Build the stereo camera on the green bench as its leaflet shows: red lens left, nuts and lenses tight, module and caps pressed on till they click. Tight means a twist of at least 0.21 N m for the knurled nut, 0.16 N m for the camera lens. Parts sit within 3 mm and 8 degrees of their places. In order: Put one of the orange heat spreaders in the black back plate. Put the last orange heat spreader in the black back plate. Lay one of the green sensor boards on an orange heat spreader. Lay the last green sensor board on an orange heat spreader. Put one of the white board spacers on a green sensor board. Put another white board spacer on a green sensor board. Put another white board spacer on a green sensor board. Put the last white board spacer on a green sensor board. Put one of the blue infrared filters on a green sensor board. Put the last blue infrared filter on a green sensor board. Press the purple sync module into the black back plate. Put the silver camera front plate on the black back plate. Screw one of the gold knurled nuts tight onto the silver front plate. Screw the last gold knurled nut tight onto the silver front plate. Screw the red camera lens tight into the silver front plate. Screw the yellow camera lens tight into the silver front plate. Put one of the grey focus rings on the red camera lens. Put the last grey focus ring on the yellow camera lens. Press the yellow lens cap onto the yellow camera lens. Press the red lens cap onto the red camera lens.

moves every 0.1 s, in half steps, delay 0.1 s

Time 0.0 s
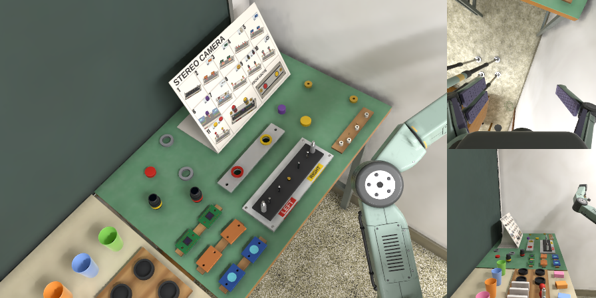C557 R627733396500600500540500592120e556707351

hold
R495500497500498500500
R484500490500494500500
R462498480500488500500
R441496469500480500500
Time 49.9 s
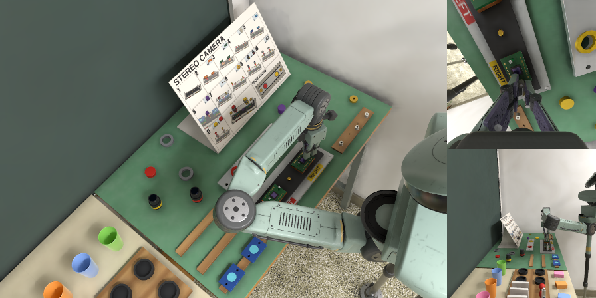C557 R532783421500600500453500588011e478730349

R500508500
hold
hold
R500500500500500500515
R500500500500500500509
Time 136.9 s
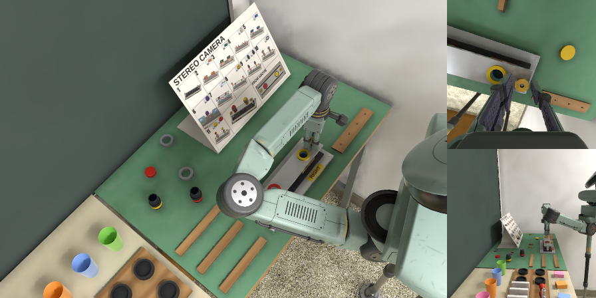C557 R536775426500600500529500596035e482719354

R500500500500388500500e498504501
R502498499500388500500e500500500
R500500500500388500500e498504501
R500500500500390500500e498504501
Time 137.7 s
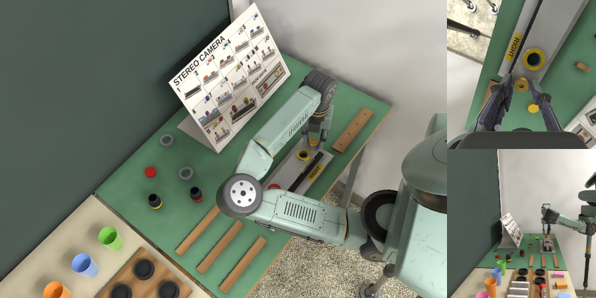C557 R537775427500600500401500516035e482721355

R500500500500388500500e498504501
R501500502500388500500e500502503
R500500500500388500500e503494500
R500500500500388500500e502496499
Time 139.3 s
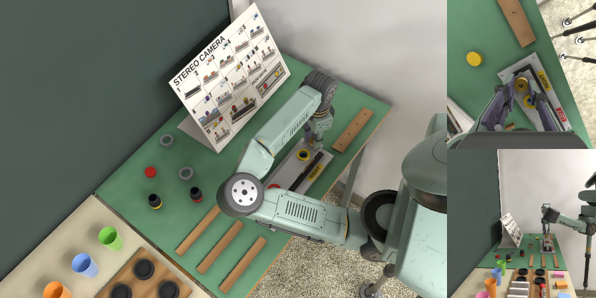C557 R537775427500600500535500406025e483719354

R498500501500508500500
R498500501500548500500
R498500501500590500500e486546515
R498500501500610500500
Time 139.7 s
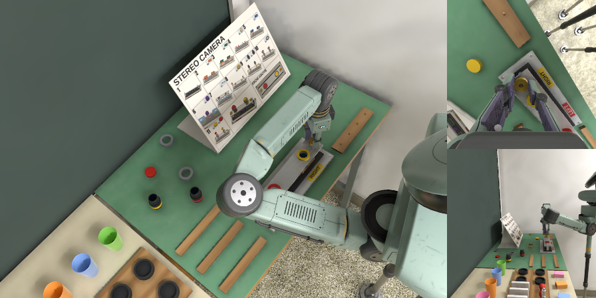C557 R537775427500600500511500401025e482720355

R501500502500612500500
R501500502500614500500e494522508
R501500502500616500500
R500500500500614500500e498506501
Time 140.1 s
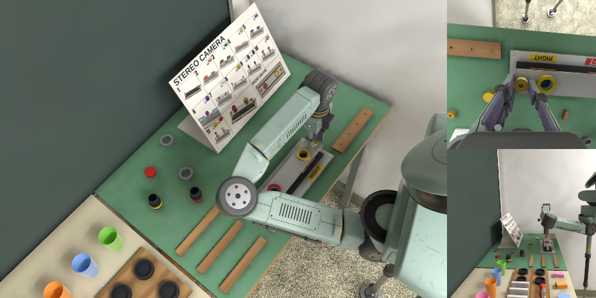C557 R536775427500600500433500425025e480729358

R500500500500616500500e500500500
R500500500500612500500e502490496
R502500499500614500500e500502500
R502500499500614500500e502496499
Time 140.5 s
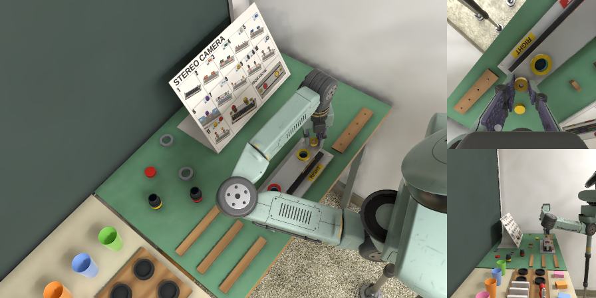C557 R536775427500600500400500502025e480729358

R502500499499614498500e500504503
R502500499500612500500e501500502
R502500499500612500500e500506503
R500500497498614501500e502494499
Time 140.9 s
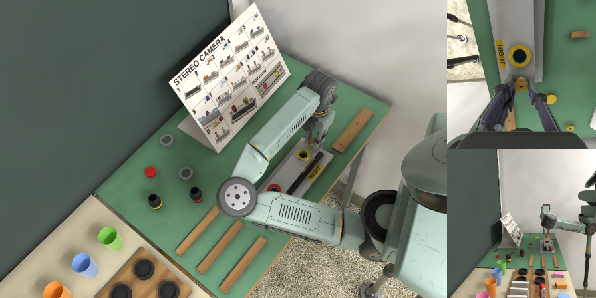C557 R536775427500600501436500577025e480730358

R500500497498614501500e500504503
R499500498498614501500e500498500
R499500498500614500500e500506503
R499500498500612500500e500496497
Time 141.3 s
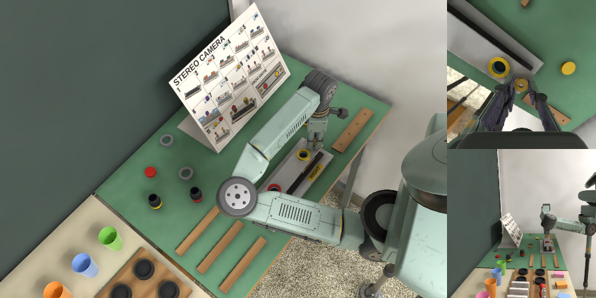C557 R537776427500600500517500598025e480730358

R499500498498612501500e500502503
R499500498498614501500e500498500
R499500498498614501500e502494499
R497500500498612501500e500492497
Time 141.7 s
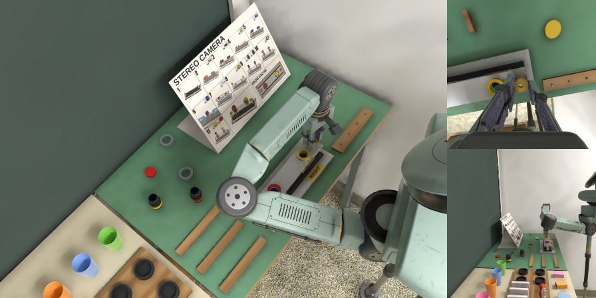C557 R537776427500600500585499552025e480730358

R497500500500608500500
R497500500501588502500
R497500500501560502500
R497500500500532500500
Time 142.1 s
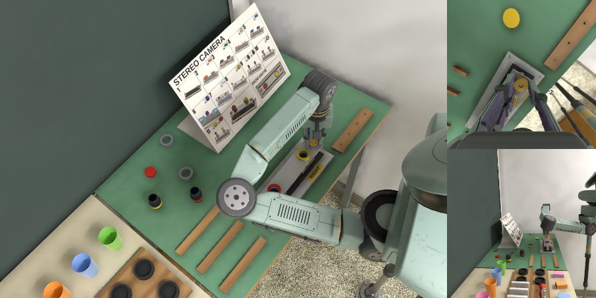C557 R537776427501600500598499483025e479733359

hold
hold
R497500500498498501515
R497500500498498501510
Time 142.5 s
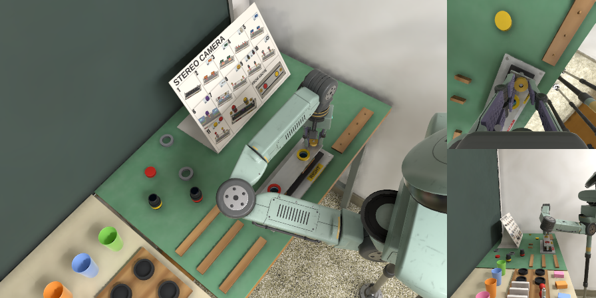C557 R537776427501600500597499474025e479735360

hold
hold
hold
hold
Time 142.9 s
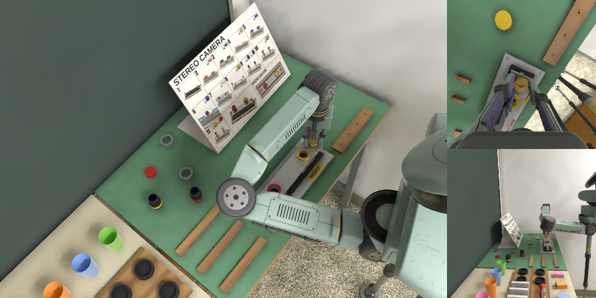C557 R537776427500600500597500474029e479735360

hold
hold
R501500502501492502500
R500500500501454502500e504474489
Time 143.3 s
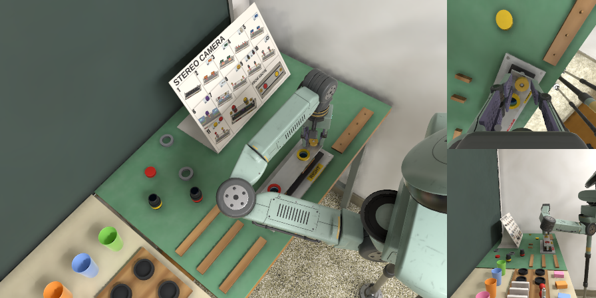C557 R536776427500600500597500475035e479735360

R500500500500410500500
R500500500502390499500
R500500500502390499500
R499500498500386500500
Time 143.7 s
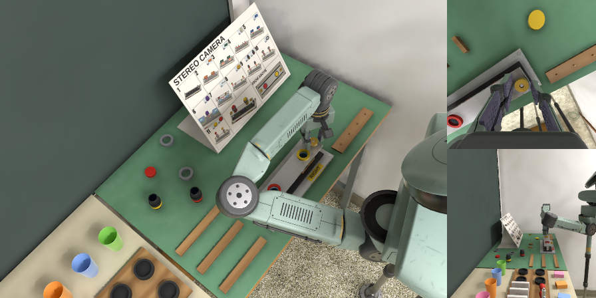C557 R536776427500600500591500540035e480727357

R500500500500388500500e509468489
R500498500500388500500e505482493
R500498500502388499500e499502498
R500500500502386499500e499502498
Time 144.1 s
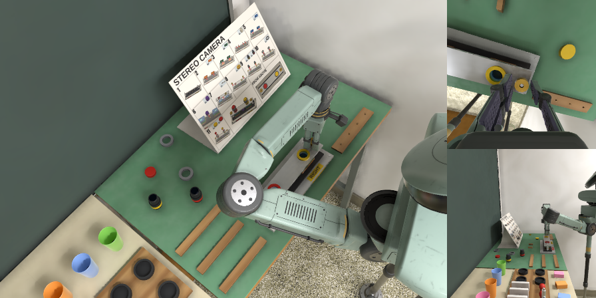C557 R536775427499600500529500596035e482720355

R500502500500390500500e498504501
R500500500500386500500e498504501
R502500499500390500500e499500498
R502500499500388500500e500494497
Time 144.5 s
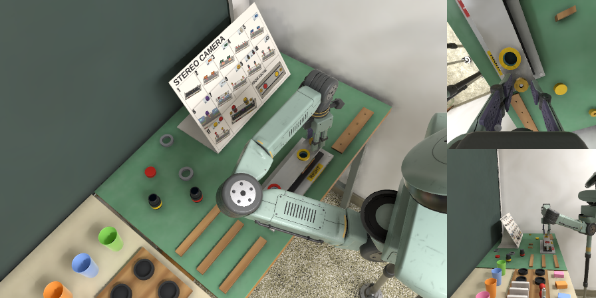C557 R536776427500600500447500585035e482721355

R500500500500388500500e502492496
R500500500500390500500e499502498
R500500500500388500500e500500500
R500500500500388500500e498504501
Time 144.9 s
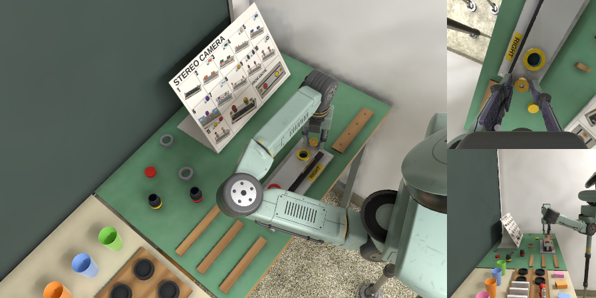C557 R537776427500600500401500516035e482720355

R500500500500388500500e500500500
R500500500500388500500e500500500
R498500501500388500500e498506501
R501500502500386500500e500502503
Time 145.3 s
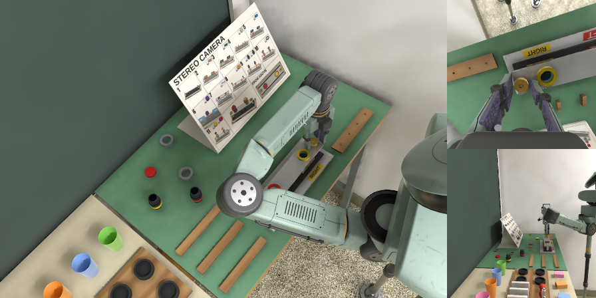C557 R537776427500600500423500436035e482720355

R500500500500390500500e497508503
R500500500500390500500e502492496
R500500500500390500500e500500500
R500498500500414500500e500500500
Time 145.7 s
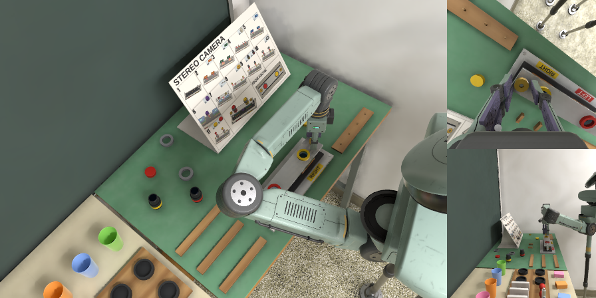C557 R536776427500600500497500400035e482720355

R500500500500440500481
R500500500500468500500
hold
hold
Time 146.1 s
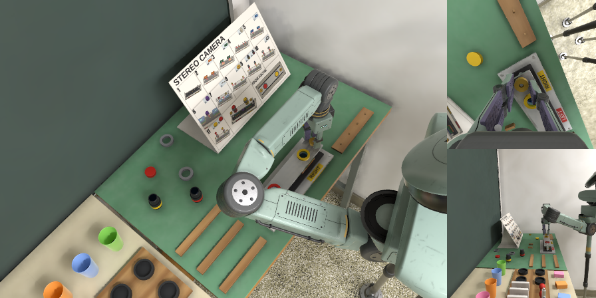C557 R537776427500600500535500406027e483718354

R498500501
hold
hold
hold
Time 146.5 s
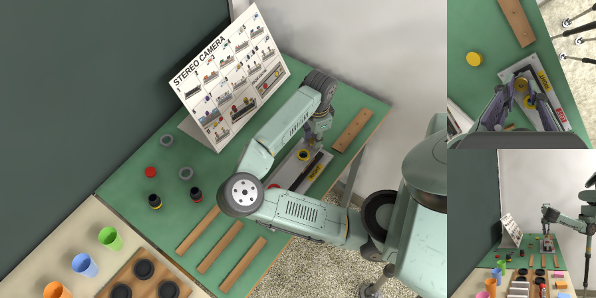C557 R537776427500600500535500406026e483718354

R498500501500508500500
R498500501500548500500e492526509
R498500501500590500500
R498500501500610500500
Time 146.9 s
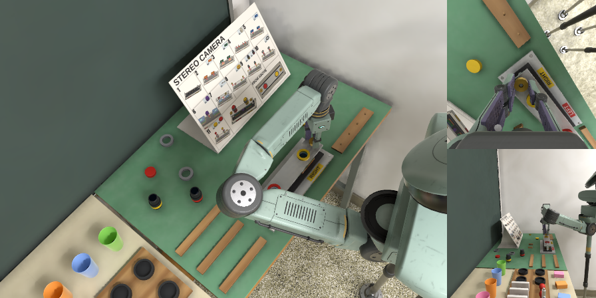C557 R537776427500600500511500401025e482721355

R500500500501614502500e487552519
R500500500501614502500e492528509
R500500500502612499500e498514504
R500500500502614499500e500502497
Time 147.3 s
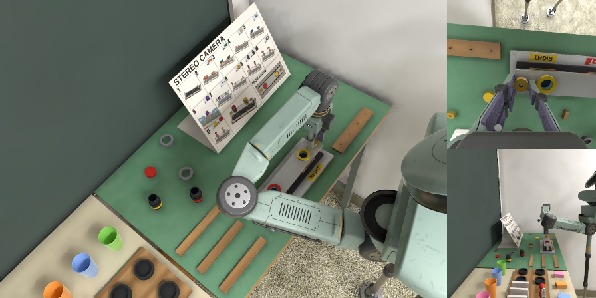C557 R537776427499600500433500426025e480729358

R500500500500616500500e500502500
R500500500500614500500e500498497
R500500500499610498500e498506501
R502500499499612498500e499500498
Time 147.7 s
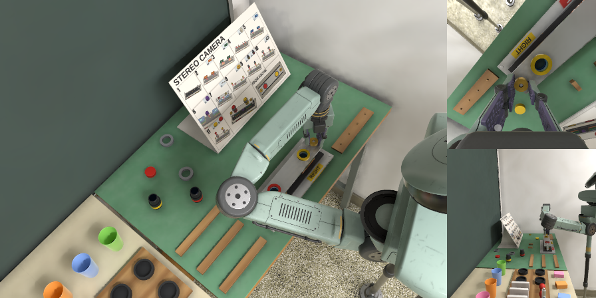C557 R536776427500600500400500503025e480730358

R502500499500612500500e500504503
R502500499500612500500e500498497
R500500497500616500500e500504500
R499500498500614500500e500498497
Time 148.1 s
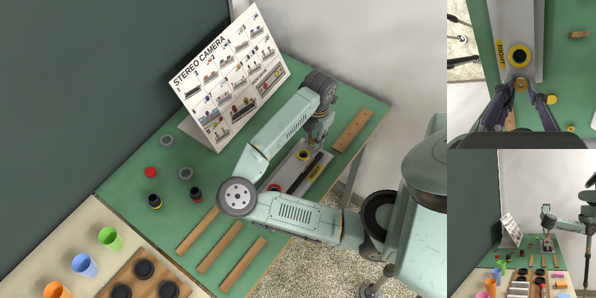C557 R536776427500600500437500578025e480730358

R499500498500610500500e500500500
R499500498498612501500e502492499
R499500498498612501500e501498502
R499500498500612500500e502496499
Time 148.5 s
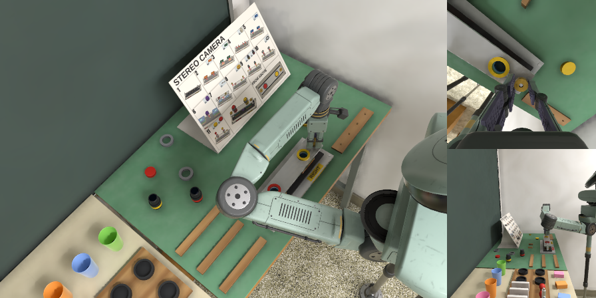C557 R537776427500600500516500599025e480730358

R499500498500614500500e498506501
R499500498498614501500e500496500
R499500498498614501500e500504503
R497500500500614500500e502496499
